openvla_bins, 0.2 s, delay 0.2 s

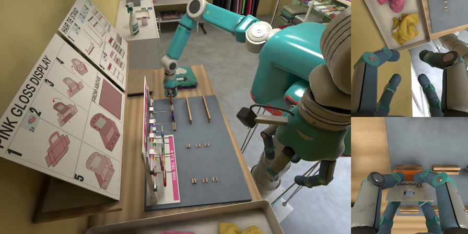R -28 -137 1214, 3 69 72, -64 57 -51, 22, tips 0 -18 123, 18 0 123, 0 18 123, -18 0 123. L 188 83 341, 3 69 72, -57 -58 58, 42, tips 0 28 123, 28 0 123, 0 -28 123, -28 0 123. Base. Camera 861, -3 -69 -72

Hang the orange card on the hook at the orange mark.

128 128 128 128 128 128 23 128 133 128 124 128 128 128 124 128 132 128 128 128 128 128 128 128 128 85 128 128 128 128 128 128 128 128 128 128 128 128 128 128 128
